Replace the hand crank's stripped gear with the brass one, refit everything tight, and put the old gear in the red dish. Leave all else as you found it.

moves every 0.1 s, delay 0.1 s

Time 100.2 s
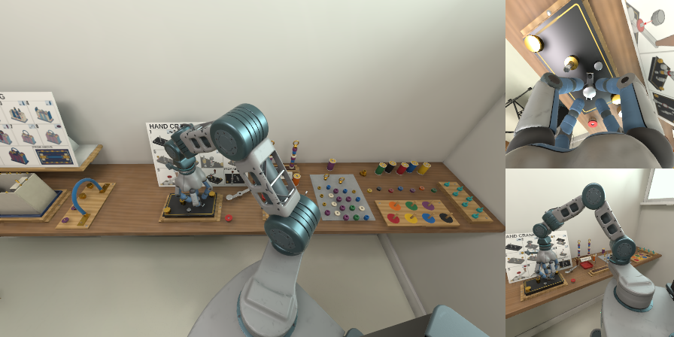C544 R443663378500600500596500528037t500472657i527500657m500528657r472500658e493560344 E457545

R501501500
hold
hold
hold
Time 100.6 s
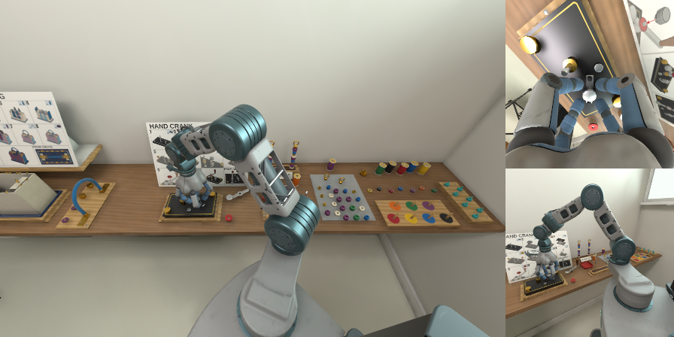C544 R443666378500600500596500527037t500472657i527500657m500528657r472500658e492561344 E457545

Rt500504501i496500501m500495500r506500500
hold
Rt500505500i496500500m500495500r506500500
Rt500506500i494500500m500495500r506500500
Rt500506500i494500500m500495500r506500500
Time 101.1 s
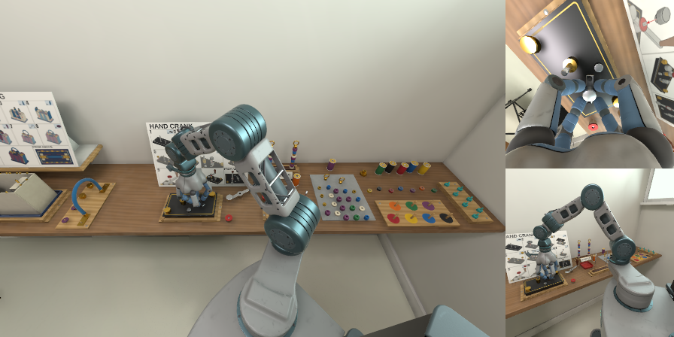C544 R443666378500600500596500527027t500477658i523500658m500523658r478500658e492561344 E457545

Rt500501500i495500500m500495500r501500499
R500500500500501500500t500505497i493500497m500494497r508500496
Rt500515492i479500489m500480489r523500488
Rt500519489i473500483m500474484r529500483
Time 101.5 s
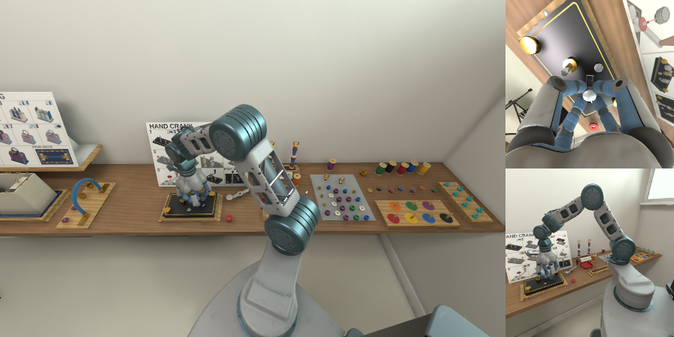C544 R443666378500600500596500526021t500479658i520500658m500520658r480500658e492561344 E457545

Rt500518491i474500484m500475485r528500484
R500499500500496500500
R500499500500478500500i475500485m500476486
R500499500500459500500
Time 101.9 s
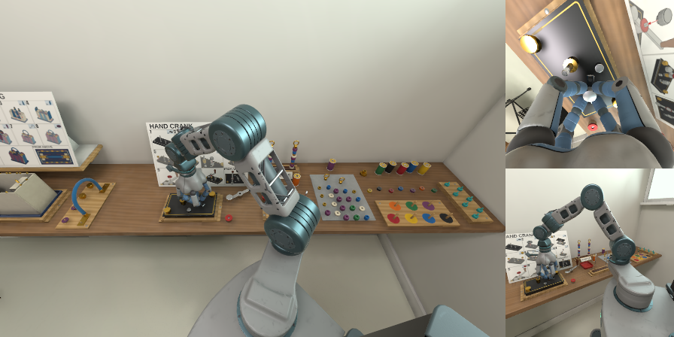C544 R443666378500600500595500532019t500481657i519500657m500519657r481500658e492561344 E457545

R500499500500449501500t500518491i473500484m500474485r529500483
R500499500500448501500t500520489i470500481m500471482r532500480
R500499500500448500500t500522488i467500478m500468479r535500477e503504499
R500499500500447500500t500523486i466500476m500467477r536500475
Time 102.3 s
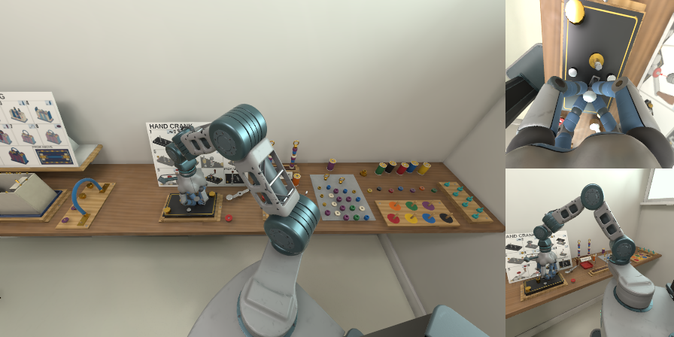C544 R443666378500600500549500587018t500481657i519500657m500519657r481500657e492561344 E457545

R500499500500447500500
R500499500500448500500t500523487
R500499500500448500500
R500499500500447500500
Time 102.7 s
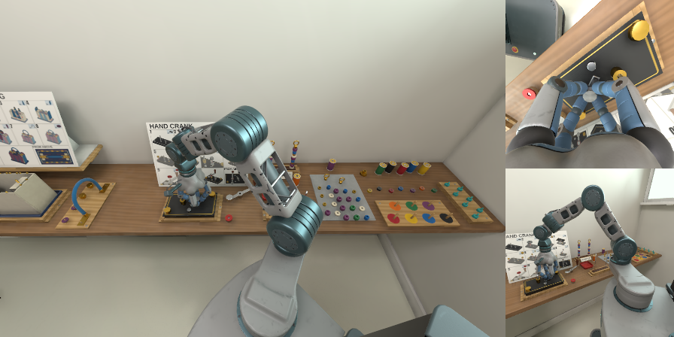C544 R443666378500600500483500598018t500481656i519500657m500518657r482500657e493561344 E457545

R500499500500447500500
R500499500500448500500
R500499500500448500500e501503500
R500499500500448500500
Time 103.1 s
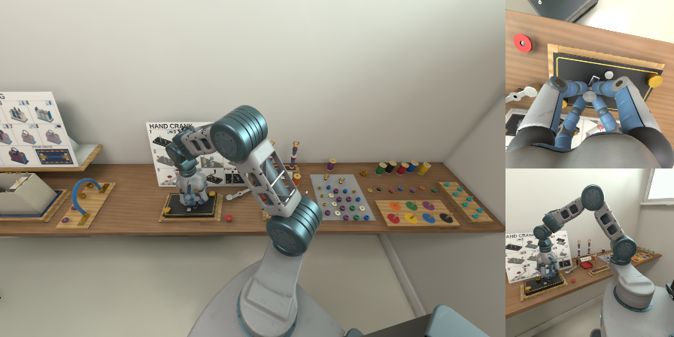C544 R443666378500600500413500550018t500481656i519500657m500518657r482500657e493561344 E457545

R500499500500448500500
R500499500500447500500
R500499500501447500500
R500499500501448500500
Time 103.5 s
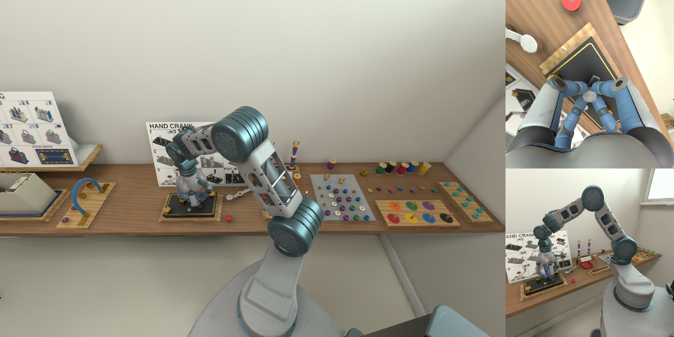C544 R443666378500600500403499474018t500481656i519500657m500518657r482500657e493562344 E457545

R500499500500448499500e501503499
R500499500500447499500
R501499500500447500500
R500499500500448500500
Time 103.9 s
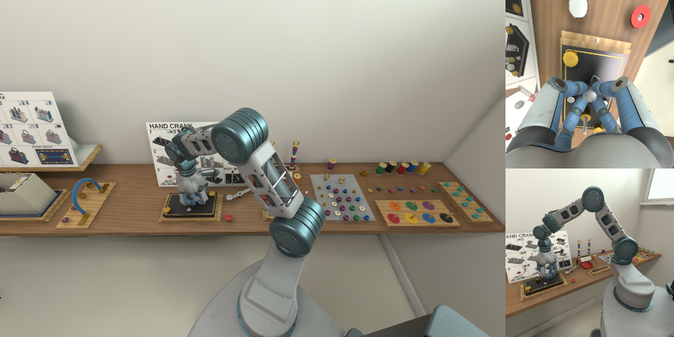C544 R443666378500600500441500419018t500482656i519500657m500519657r482500657e493563343 E457545

R500499500500448500500
R501499500500448500500
R501499500500448500500
R501499500500451500500e504503498
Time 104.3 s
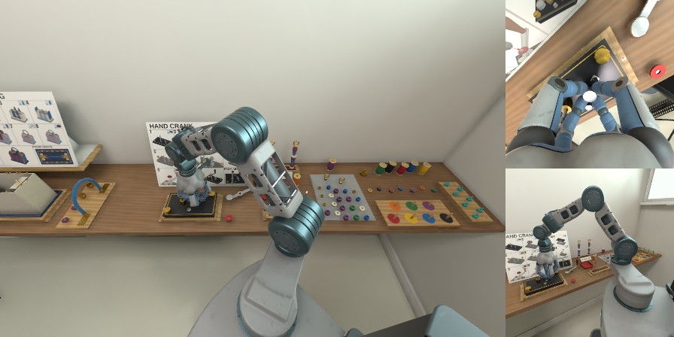C544 R443666378500600500515500401018t500482656i519500657m500518657r482500657e493562344 E457545

R500499500500469500500
hold
R500499500500498500500
Rt500517491i472500482m499473483r529500482
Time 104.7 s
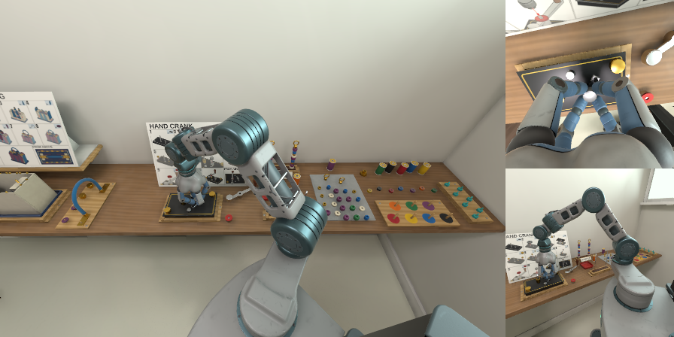C544 R443666378500600499558499419018t500482656i519500657m500519657r482500657e494563343 E457545

Rt500515493i475500485m499476486r526500485
Rt500511495i480500489m500481490r520500489
Rt500504498i493500497m500493497r507500497
Rt500499500i501500500m500501500r499500500
Rt500497500i503500500m500503500r497500500
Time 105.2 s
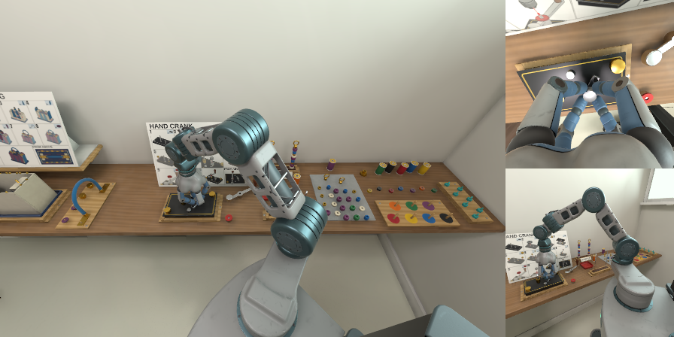C544 R443666378500600500558500419019t500481657i519500657m500519657r481500658e494563343 E457545

Rt500496499i504500499m500504499r496500499
Rt500493499i507500499m500507499r492500499
Rt500495500i506500500m500506500
Rt500497501r496500500
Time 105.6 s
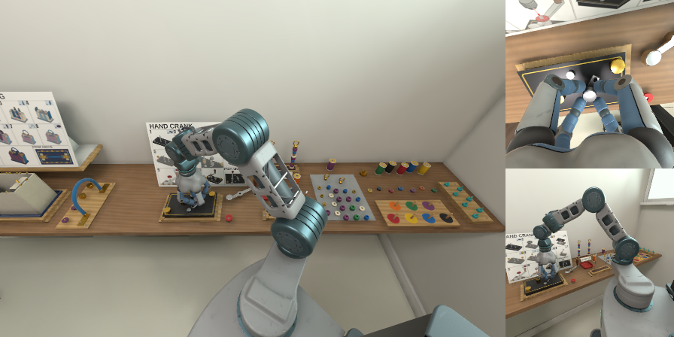C544 R443665378500600500558500419029t500475656i524500657m500524657r476500657e494563343 E457545

R500499500
R500493500
R500487500500504500500
R500490500501522500500
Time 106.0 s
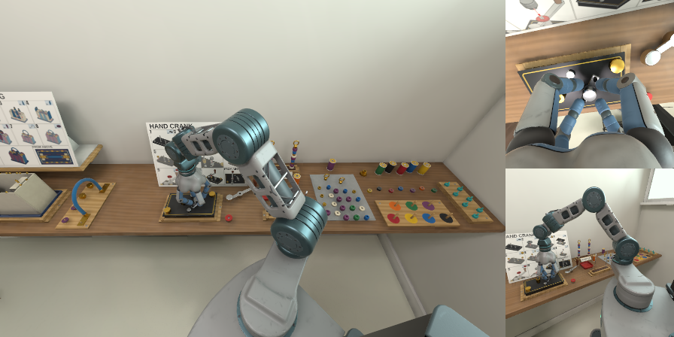C544 R443665378500600500558499419036t500472657i528500657m500528657r472500657e494563343 E457545

R500496500500541500500
R500500500500550500500
R501500500500552500500
R500500500500553500500
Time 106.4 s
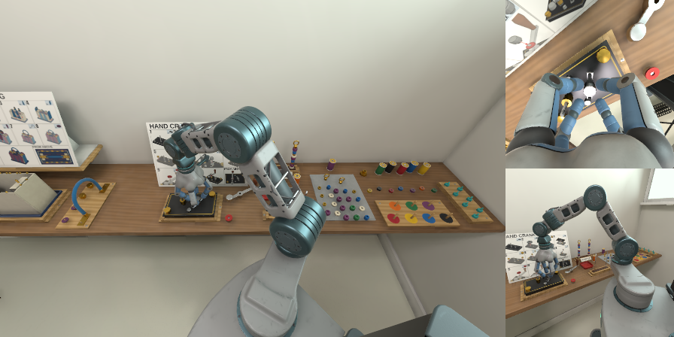C544 R443662378500600500512500401036t500472657i528500657m500528657r472500657e495561342 E457545

R500500500500553500500
R500500501500552500500e501502500
R500500500500552500500
R500500500500552500500
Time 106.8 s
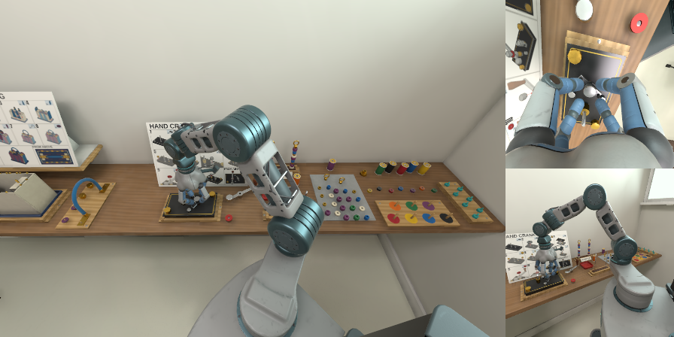C544 R443662378500600500439500421036t500472657i528500657m500528657r472500657e495561342 E457545

R499500500500552500500
R500500500500552500500
R501500500500553501500
R500500500500552501500
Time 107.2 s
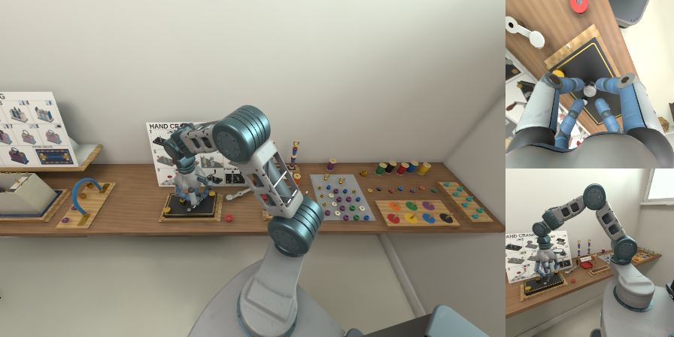C544 R443662378500600501401501487036t500472657i528500657m500528657r472500657e494560343 E457545

R500500500499552500500e502501500
R500500500499552500500
R500499500500552500500
R499499500500552500500
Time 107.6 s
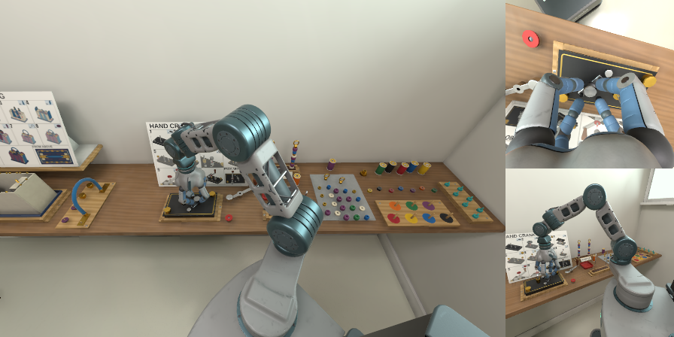C544 R443662378500600500415500552036t500472657i528500657m500528657r472500657e494560343 E457545

R500500500500553500500
R501500500500553500500e501501500
R501500500500552500500
R500500500500552501500
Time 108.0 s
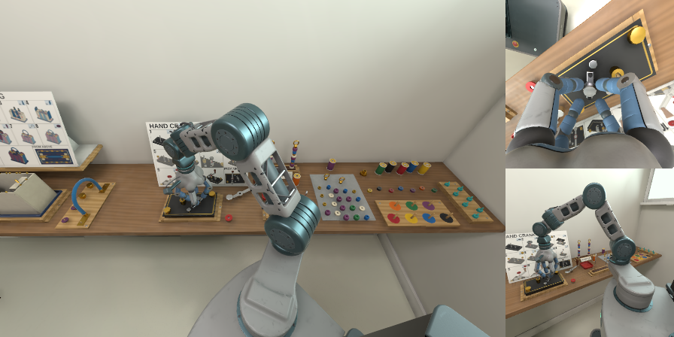C544 R443662378500600500476500597036t500472657i528500657m500528657r472500657e494560343 E457545

R499500500500552501500
R500500500500552500500
R501500500500552500500
R500500500500552500500e500501500
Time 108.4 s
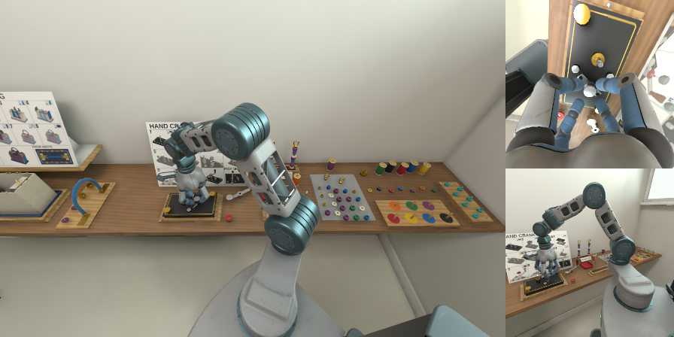C544 R443662378500600500551500586036t500472657i528500657m500528657r472500657e494559343 E457545

R500501500500549500500
R500507500500531500500
R500513500500511500500
R500510500
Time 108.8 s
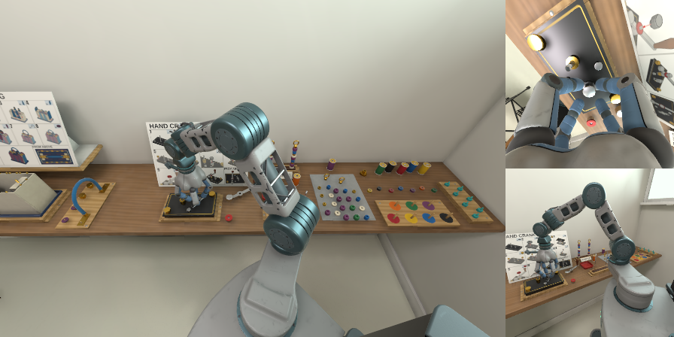C544 R443663379500600500596500528036t500472657i528500657m500528657r472500657e493559343 E457545

R500503500
hold
hold
hold
Rt500504500i496500500m500496500r504500500
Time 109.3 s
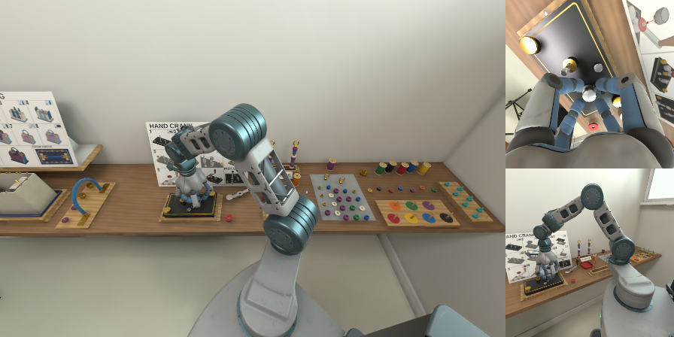C544 R443665378500600500596500527036t500472657i528500657m500528657r472500657e492560344 E457545

hold
Rt500504500i496500500r504500500
Rt500504500i496500500m500496500r504500500
Rt500504500i496500500r504500500
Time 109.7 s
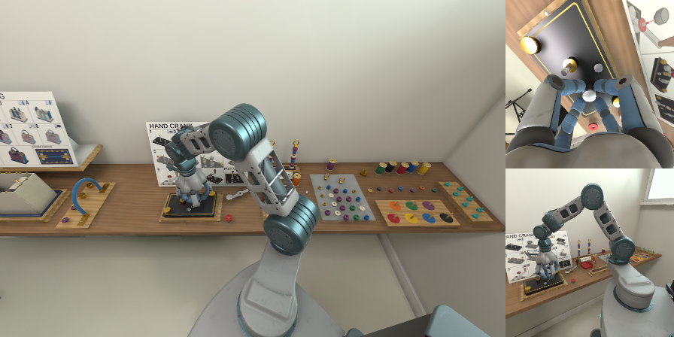C544 R443665378500600500596500527029t500476657i524500657m500524657r475500657e492560344 E457545

Rt500505500i496500500m500496500r504500500
Rt500499500i496500500m500496500r504500500
Rt500499500i496500500m500496500r499500500
Rt500506497i494500497m500494497r507500497
Rt500516493i480500489m500481490r521500489
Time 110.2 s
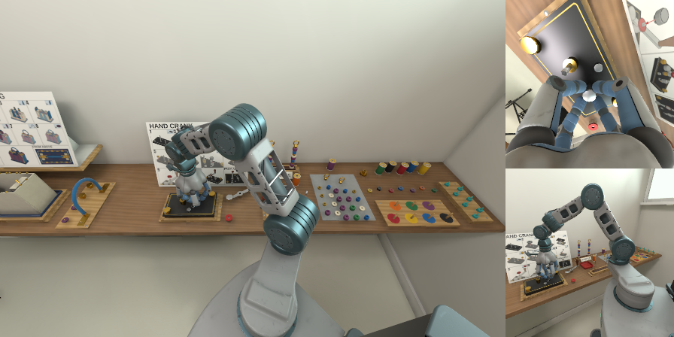C544 R443665378500600500596500527023t500478658i520500658m500520657r479500658e492560344 E457545

Rt500519491i475500485m500476485r527500485
Rr525500486
R500499500500497500500
R500499500500479500500
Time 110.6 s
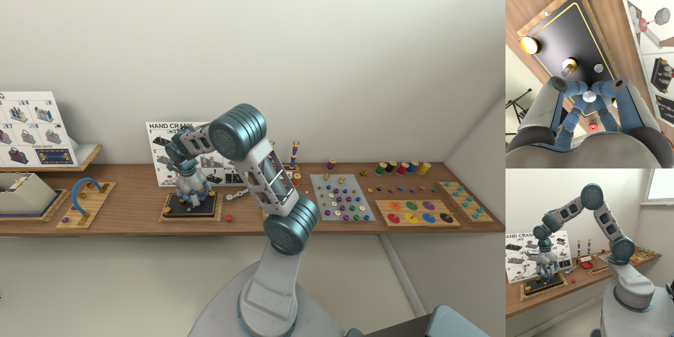C544 R443666378500600500596500528018t500481657i518500657m500519656r481500657e492560344 E457545

R500499500500459500500
R500499500500449500500t500517491i475500485m500475485r526500485
R501499500500448500500t500520489i472500482m500472482r529500482e504504499
R501499500500448500500t500522487i469500479m500469479r532500479
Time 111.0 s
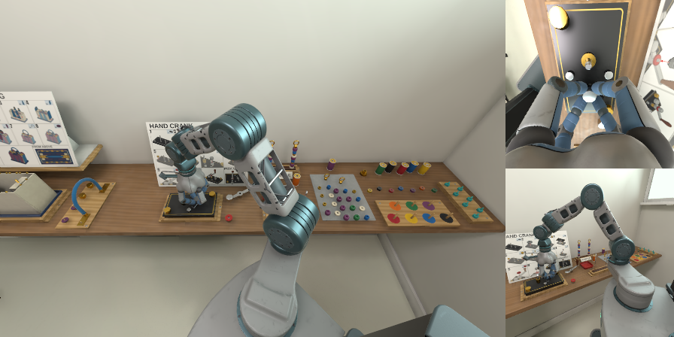C544 R443666378500600500564500577018t500481657i518500657m500518656r481500657e492560344 E457545

R501499500500448500500t500523486i467500477m500468478r533500477
R501499500500448500500
R501499500500447500500
R501499500500447500500
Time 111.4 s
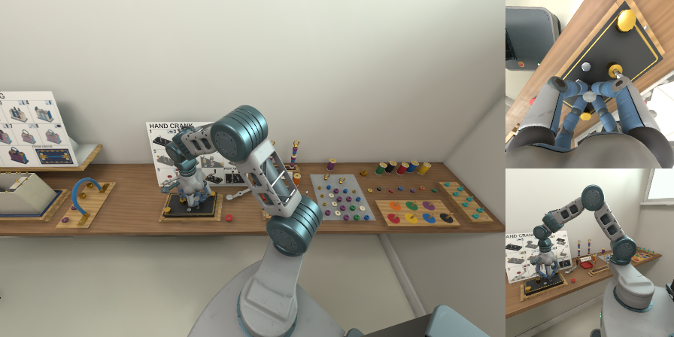C544 R443666378500600500492500600017t500482656i518500656m500518656r481500656e493561344 E457545

R501499500500448500500
R501498501500448500500
R500498501501448500500
R500499501501448500500e501502499
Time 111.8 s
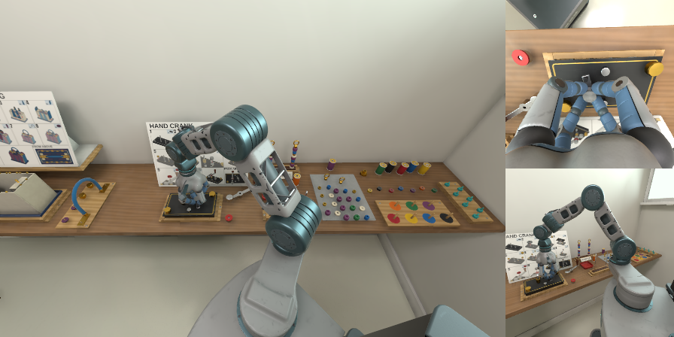C544 R443666378500600499424500565017t500482656i518500656m500518656r482500656e493561344 E457545

R500499501500447500500
R500499501500447500500
R500499501500448500500
R500498501501448500500t500522487i467501478m501468478r532501478
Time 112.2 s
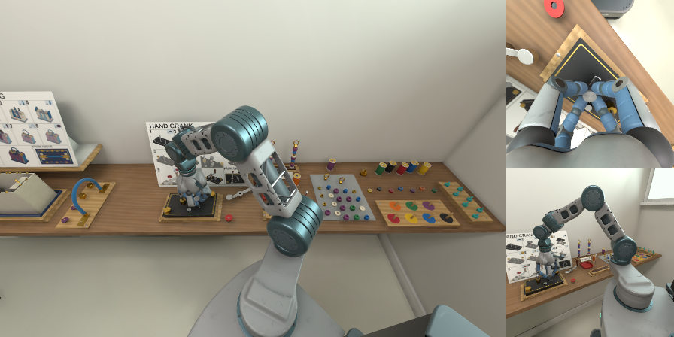C544 R443666378500600500400500493017t500482656i518500656m500518656r481500656e493561344 E457545

R500499501501448500500i467501478m501468478r533501478e502501498
R500499501500448500500i467501477m501468478r533501478
R500498501500448500500i467501478m501468478r533501478
R500499501500447500500i467502478m501468478r533502478
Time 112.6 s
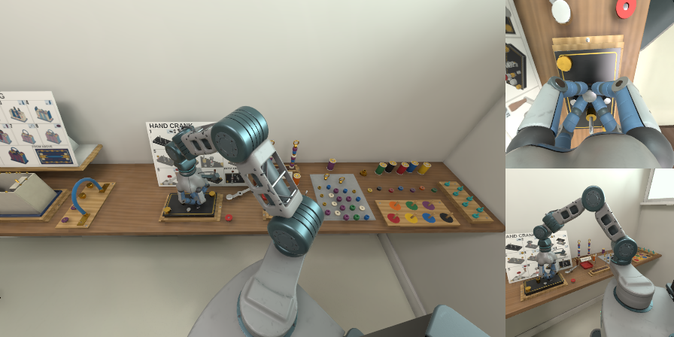C544 R443665378500600499433500425017t500482656i518500656m500518656r481500656e493562344 E457545

R500499500501447500500i467502478m501468478r533502478
R500499500501448500500i467502478m501468478r533502478e502503498
R500499501500448500500i468502478m501468478r533502478
R500499501500448500500i467502478m501468478r533502478
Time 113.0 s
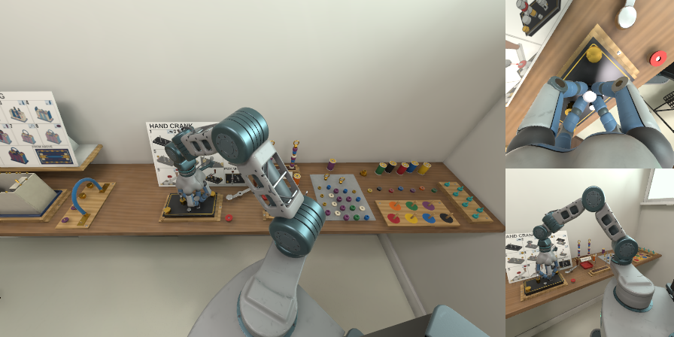C544 R443666378500600500495500400017t500482656i518500656m500518656r481500656e494562343 E457545

R500499500500451500500i468502478m501468478r533502478
R500499500500469501500i468502478m501468478r533502478
Ri468502478m501468478r533502478
R500499500500498500500i468502478m501468478r533502478
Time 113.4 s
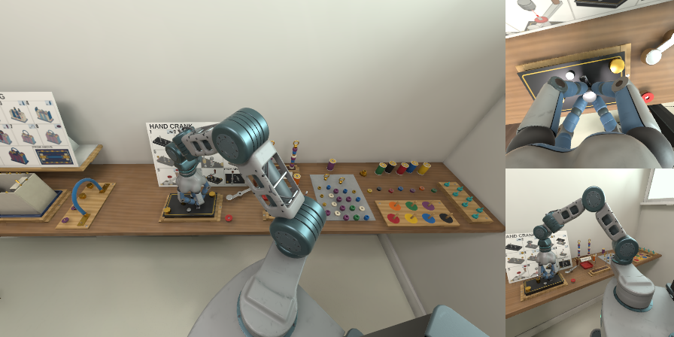C544 R443666378500600500558500418017t500482656i518500656m500518656r481500657e494563343 E457545

Ri468502478m501468478r533502478
Ri468502478m501468478r533502478
Rt500517491i475502485m501475485r526502485
Rt500506498i491501496m500491496r509501496
Rt500499500i501500500m500501500r499500500
R500499500t500497500i503500500m500503500r497500500
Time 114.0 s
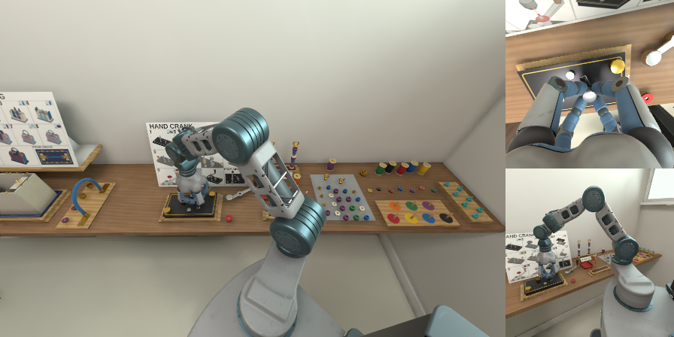C544 R443666378500600500558500419018t500481657i518500657m500519656r481500657e494563343 E457545

Rt500495499i505500499m500505499r496500499
Rt500493500i508500500m500507500r493500500
hold
Ri504500501
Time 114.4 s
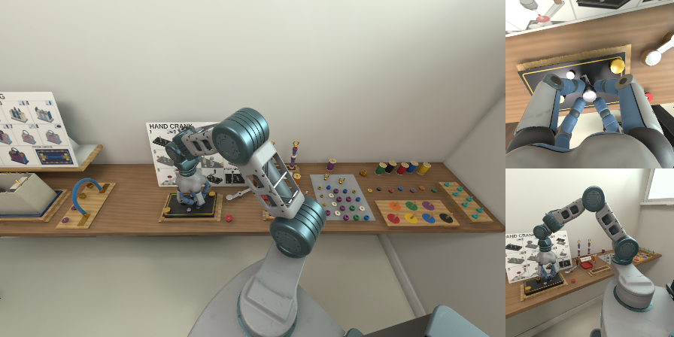C544 R443665378500600500558500419032t500474657i525500657m500525657r474500657e494562343 E457545

R500499500
R500493500
R500487500500504500500
R500490500500522500500
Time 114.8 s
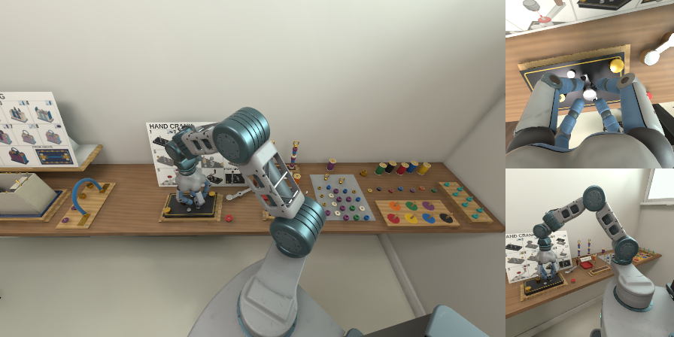C544 R443663378500600500558500418036t500472657i528500657m500528657r472500657e494562343 E457545

R500496500500541500500
R500500500500550500500e500502500
R500500500500552500500
R500500500500553500500
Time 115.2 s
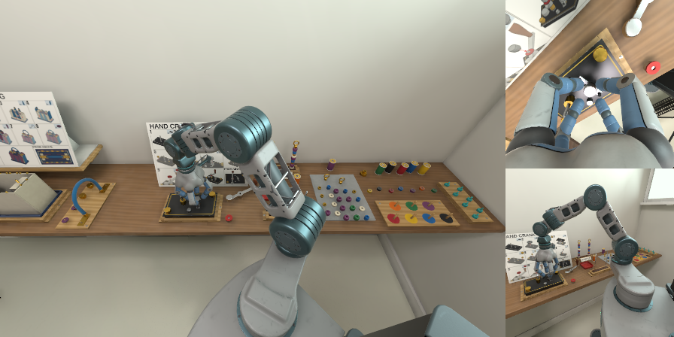C544 R443662378500600500502500400036t500472657i528500657m500528657r472500657e495561342 E457545

R500500500500553500500
R500500500499552500500
R500500500499552500500
R500500500500552500500e500503500
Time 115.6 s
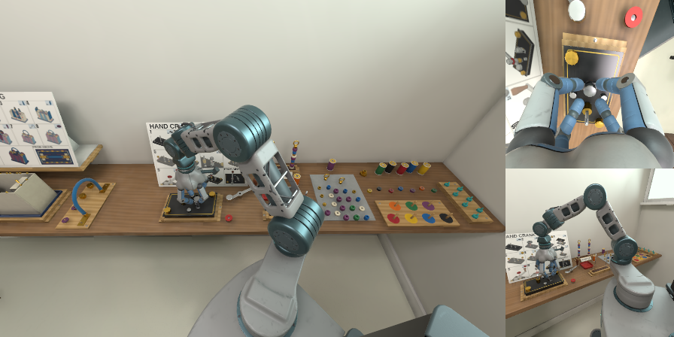C544 R443661378500600500438500421036t500472657i528500657m500528657r472500657e495560343 E457545

R500500500500552500500
R501500500500552500500
R500500500500552500500
R500500500500553500500
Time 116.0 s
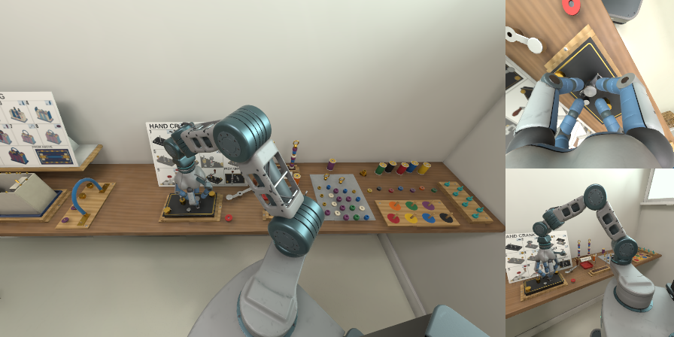C544 R443661378500600500400500497036t500472657i528500657m500528657r472500657e495561342 E457545

R500500500500552500500
R499500500500552500500
R500500500500552500500e501502500
R500500500500552501500
